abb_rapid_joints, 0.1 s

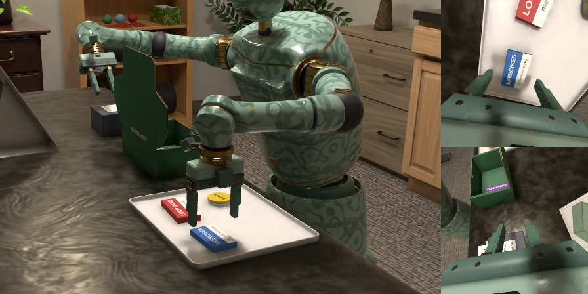R joints 105 70 -67 91 -84 104 -100, 586 -314 823, 0 70 -71, 100 0 0, 40. L joints 121 64 -92 76 128 -111 -40, 632 482 736, 1 -1 -100, -100 -5 -1, 89. Torso joints 52. Base. Camera 1227 1575 1294, -46 -83 -31, -88 48 3
T_ROB_R: MoveAbsJ [105.5,70.3,-66.7,91.0,-84.5,103.5,-99.6], vmax, fine, tool0;
T_ROB_R: g_MoveTo 40.0;
T_ROB_L: MoveAbsJ [120.8,64.4,-92.2,75.5,127.7,-111.0,-40.1], vmax, fine, tool0;
T_ROB_L: g_MoveTo 88.8;
Set_torso [52.2];
Set_base [0.0,0.0,0.0];

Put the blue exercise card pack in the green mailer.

T_ROB_R: MoveAbsJ [105.5,70.2,-66.7,90.9,-84.5,103.5,-99.6], vmax, fine, tool0;
T_ROB_L: MoveAbsJ [119.1,64.6,-92.1,75.9,126.2,-108.9,-40.9], vmax, fine, tool0;
Set_base [0.2,0.0,0.0];
